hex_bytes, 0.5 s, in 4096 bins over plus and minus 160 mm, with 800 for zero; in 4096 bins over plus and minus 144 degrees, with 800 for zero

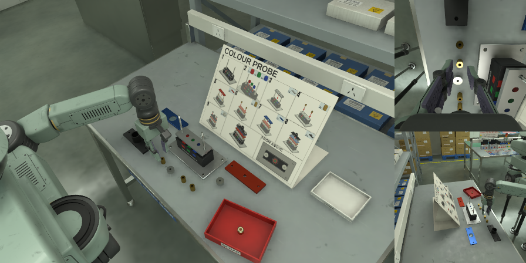R -210 758 658, 0 100 0, 75 0 66, 28. Base. Camera 820, -8 72 69, 99 11 0

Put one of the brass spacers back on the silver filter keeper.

8007FD9FC800800800C4B800800800
